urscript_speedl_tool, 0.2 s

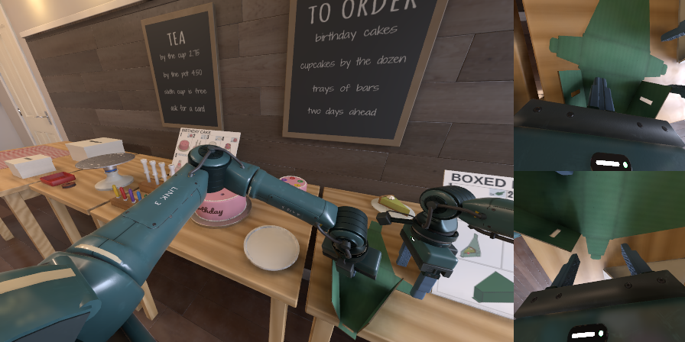R 370 396 284, -2 100 -2, 35 2 94, 76. L 246 414 312, 34 91 25, 74 -10 -67, 0. Base. Head 32 23. Camera 431, 0 39 92, 100 0 0

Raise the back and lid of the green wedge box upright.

speedl(in_tool([-0.005, 0.013, 0.066, 0.01, -0.02, 0.09]), a=5) # right
rq_move(78) # right
speedl(in_tool([0.000, 0.000, 0.000, 0.00, 0.00, 0.00]), a=5) # left
rq_move(254) # left
set_base([0.000, 0.000, 0.00])
set_head([0.00, 0.00])
